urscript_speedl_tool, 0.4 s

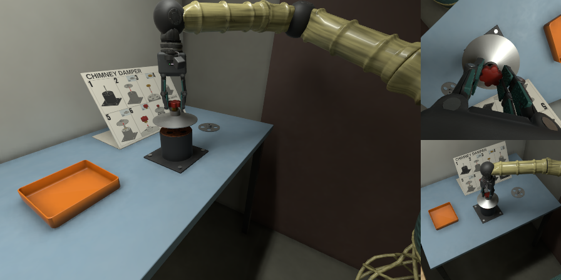R -111 174 614, 0 100 0, -99 0 -15, 39. Camera 375, 1 45 89, 100 -3 0

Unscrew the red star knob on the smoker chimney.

speedl(in_tool([-0.003, 0.000, 0.000, 0.01, 0.00, -1.93]), a=5)
rq_move(192)
